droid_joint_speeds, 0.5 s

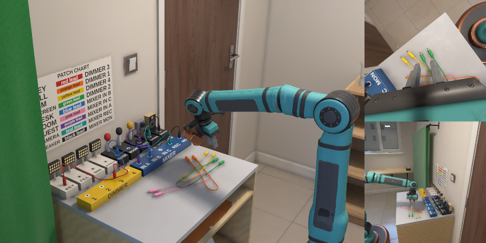R joints -21 -1 107 -21 83 -64, 596 117 102, -1 -38 -93, -100 2 0, 26. Camera -710 1126 949, 76 -50 -41, -54 -84 2

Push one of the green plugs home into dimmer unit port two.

[-0.05, -0.02, 0.21, -0.34, -0.27, -0.23, 0.77]
